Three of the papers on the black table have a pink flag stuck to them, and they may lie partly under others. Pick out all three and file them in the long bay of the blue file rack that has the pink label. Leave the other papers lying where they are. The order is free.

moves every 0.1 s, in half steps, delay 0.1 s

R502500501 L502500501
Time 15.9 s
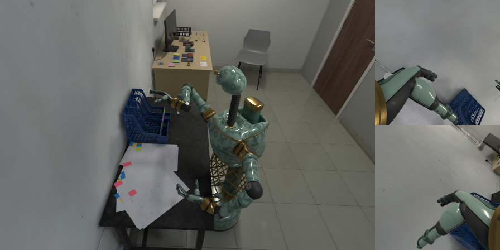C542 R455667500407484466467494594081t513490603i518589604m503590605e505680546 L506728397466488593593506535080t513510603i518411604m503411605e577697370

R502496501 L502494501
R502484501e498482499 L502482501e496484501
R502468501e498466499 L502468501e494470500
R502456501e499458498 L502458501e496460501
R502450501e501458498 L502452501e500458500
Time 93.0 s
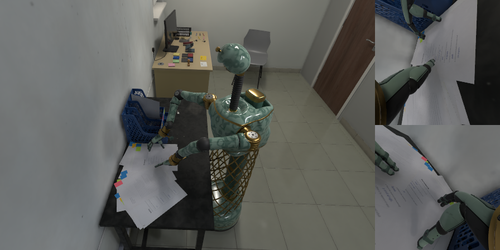C542 R453770492500600491404498472081t512489603i518589604m503589605e493689540 L476772444498595469585486450025t546413562i522379581m503371586e527686423

R504512499 L503504497
R504514499 L499506498e502518501
R502514499 L500506500e502520501
R502512499 L502508499e504518501
L504512499e504524501
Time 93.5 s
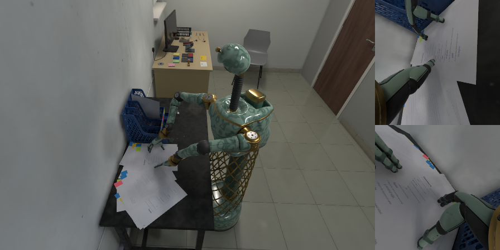C542 R453774492500600491404498472081t512489603i518589604m503589605e492692538 L474774444497595469585486450025t546413562i522379581m503371586e527690423

R504502501 L504514499e505526503
Rt501500500m500501500 L506514498e505524503
Le504514499
L508504498m501501500
L516504498i501500499
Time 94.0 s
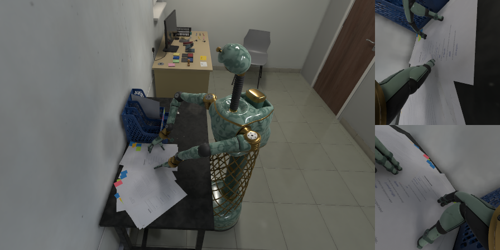C542 R453774492500600491404497472081t513490603i518589604m503590605e492692538 L474777444496595469585487450026t546413562i522378580m503370585e528694422

Rm501500500 L527502499498498499500
L542502501m502501502e502496477
L556502502499498496500i502501500m502502502e505500464
L562502500499498498500i503501500m502502503e505502465
L562502500499498498500i503501499
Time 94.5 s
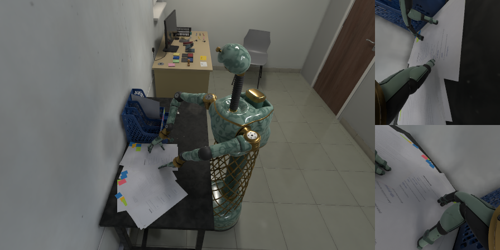C542 R453774492500600491404497472081t512489603i518589604m504589605e492692538 L484777444496595469587487452026t546413562i521378580m503370584e529693414

Rm499500500 L561502502499496496500i503501499m502502503
R502500499 L561504502i503501498m502503503
L560504501498498499500i503500497
L560504501i503500497
Rt501501500m499501501 L560502501499498496500i501502500m501503504
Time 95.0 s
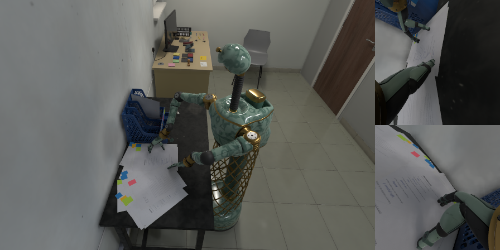C542 R453774492500600491404497472081t513489603i518589604m504589605e492692538 L499777445497595469588488454026t546413562i524379578m504370584e531694409

L558502501499496496500i499501503
L558502501499496498500i498501503m501504505
Rm498501500 L558502501499496498500i498501503
L558504499499496498500i498502503
L557504497499496496500m502504504
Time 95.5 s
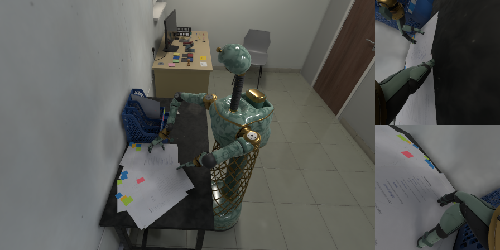C542 R453774492500600491404497472081t513490603i518589604m503590606e492692538 L514777446498595469590488457025t546413562i522379580m503371585e532696407

L553504498499494496500i500501502m503504504
Rt500499500 L545504498
R502494499 L534506497499498496500m503504504
R502484499m500500499 L524504496499498496500i501502503
R504470499 L514504498
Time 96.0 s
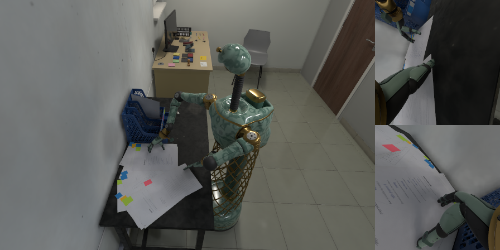C542 R453773492500600491404497472081t513489603i518589604m502590605e492691539 L524777445500595469591488460026t546413562i522378580m503371585e534699406

R504462499m501499499 L508504498m503505505
R504466499m501500500 Li501504505
R504478499 Li501505505m503505505
R502488499 Li501505505m503505506
hold
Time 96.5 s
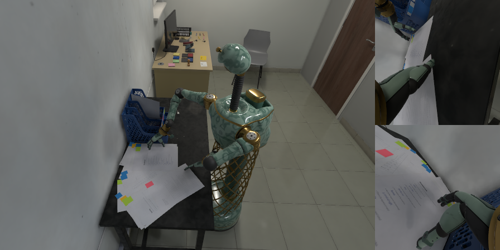C542 R453765492500600491404497472081t513489603i518589604m503590605e493687542 L524777446499595469591488461025t546413562i522379581m503372586e534699406

Li501502502
Li501502502m503504504
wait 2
Li501503503m503504504
hold
Li502503503
Lm503503504
hold
Lm502503503
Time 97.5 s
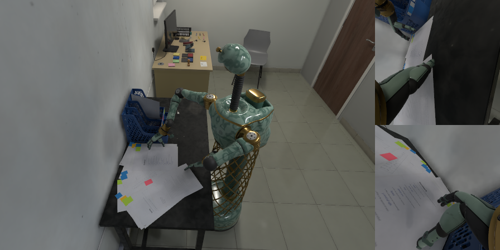C542 R453765492500600491404498472081t513489603i518589604m503590605e493687541 L524777445499595469591488461025t546413562i522379581m504371586e534699406

R502500499 Li501503504m502505505
hold
Lm502503503
Lm502503503
hold
Li501502502m502503503
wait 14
Lm501503503
hold
hold
Lm502503504
hold
Li502503503
hold
Lm502502503
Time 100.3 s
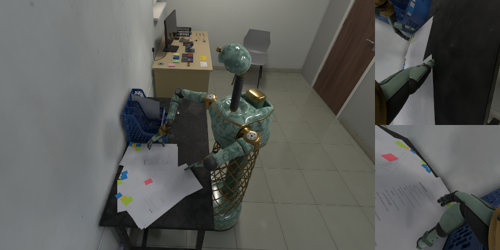C542 R453765492500600491404497472081t513489603i518589604m503590605e493687541 L524777445499595469591488461025t546413562i522379581m504371586e534699406

hold
Lm501503503
Lm501505505
Lm501505504
Lm501502502
hold
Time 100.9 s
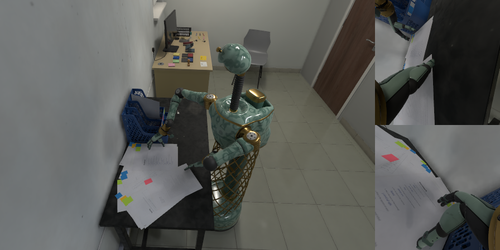C542 R453765492500600491404498472081t513489603i518589604m503590605e493687541 L524777446499595469591488461024t546413562i522380581m504372586e534699406

Li502503503
hold
Li502503504
hold
hold
hold
hold
hold
hold
Lm502503503
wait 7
Li502503503
L505502497
L505494497i502503502
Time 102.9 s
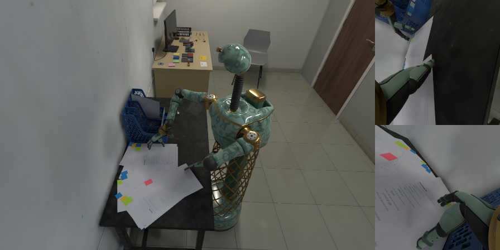C542 R453765492500600491404497472081t513489603i518589604m503590605e493687541 L524777445499595470591488461025t546413562i522379581m504371586e534699406

R507498496500498500500t500501500m500499500 L506486490497502497500
R512498493499496502500 L503482474500506500500m500501501
R525498485497490505500t500502501i499498501m500498501 L500488452503512503500i499498499m499498498
R539496477493484506500 L499500428505520505500
R552494470489478507500t500503501i500497501m500497500 L500506415507524504500i498498498m499498498e543466422
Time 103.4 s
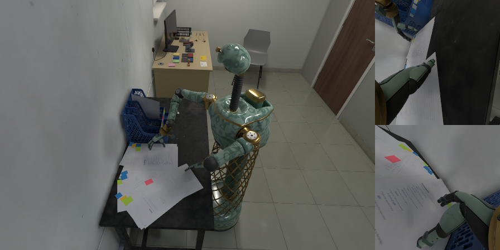C542 R455765490499599490405496468081t513490603i518589604m503589605e494687542 L524774440497595470589489456023t546413562i524382583m505373588e534694400

R562494463488474509500 L498506414505524505500e552468424
R568494459486470510500t500504501m500501500 L500512430503518505500e542482449
R568494459486470510500t500509501i500495501m500499500 L502520460503510503500e526502474
R568496459486470510500t499503500i500496500m500496500 L502522485
R567496457486470510500t500507501i500495501m500497500 L501518496500502500500
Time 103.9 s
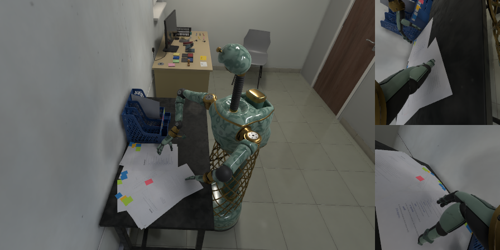C542 R474763478494597476419481445075t513497605i518584606m503587605e497691545 L523778420488597477580495440025t546413562i522380581m504371586e546690384

R567494457486470510500t500516501i500489501m500493500 L500512500
R567494457486468510500t500501500i500499500m500499500
R567496457488468509500t500507500i500495500m500496500 L507504496499496498500
R567496457488470509500t500493499i500503499m500497500e500530484 L519504487498494499500i502502502
R567494457486470510500t500501500i500499500m500497500 L532504479498490499500m501502503
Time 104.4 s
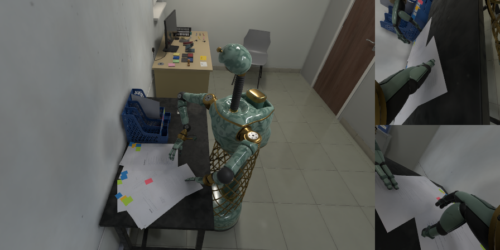C542 R490762467494593464438468428062t513505606i518577606m503582605e497696543 L523779420488597478580496440026t546413562i521378579m503370584e547691383

R568494459486470510500t500513499i500491500m500494500 L544504472499488498500
R569496457486470510500t500497500i500502500m500499500 L553504465499486496500i502502503m500504504
R569496457486470510500t500508500i500494500m500495500 L553504465497484497500
R565494458486470510500t500495499i500501499 L551504466498484499500
R565494458488468509500t500503499i500499500m500498500 L551504466499484498500i501504505m500504505
